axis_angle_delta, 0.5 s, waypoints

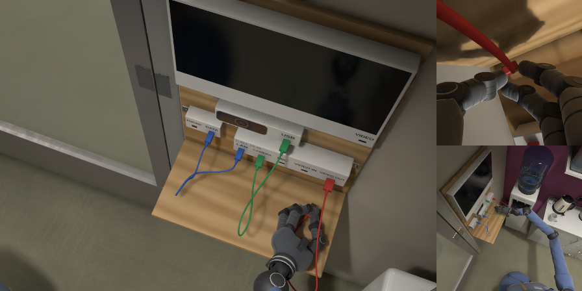R 948 261 50, 50 74 -45, -64 67 38, 1, tips 0 -14 175, 15 20 179, -15 0 174. Base. Camera 677 -166 1398, 4 43 -90, 100 -8 1

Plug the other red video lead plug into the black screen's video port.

position: -10.2 -5.2 4.7; rotation: 0.71 -0.34 0.62 17.9; gripper: 0.0; thumb: 0.0 1.4 -0.6; index: 0.0 -2.1 -0.8; middle: 0.0 -0.4 -0.2
base: 0.0 0.0 0.0
